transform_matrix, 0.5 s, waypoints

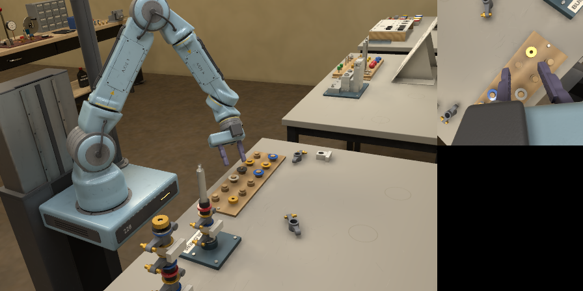R 414 228 119, 50 -44 -75, -66 -75 0, 42. Base. Camera 911 -698 666, -47 77 -43, 87 49 -9
matrix: 0.566 -0.657 0.498 0.414 -0.492 -0.754 -0.435 0.228 0.662 0.001 -0.750 0.119; gripper: 0.042
base: 0.000 0.000 0.000

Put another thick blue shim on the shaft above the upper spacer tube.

matrix: 0.644 -0.505 0.575 0.404 -0.376 -0.863 -0.338 0.354 0.667 0.001 -0.745 0.066
